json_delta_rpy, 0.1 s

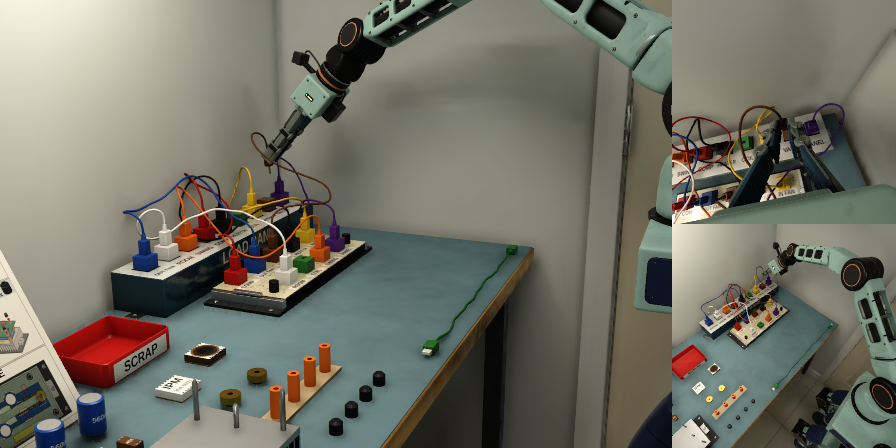R 807 -244 181, 66 0 -75, 2 -100 2, 13. Base. Camera 20 1166 479, 41 -87 -27, -91 -42 -1

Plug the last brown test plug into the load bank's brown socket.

{"arm": {"position": {"x": 2.3, "y": 0.0, "z": -11.8}, "rotation": {"roll": 0.4, "pitch": -0.7, "yaw": -0.3}, "grip": 0.00}}
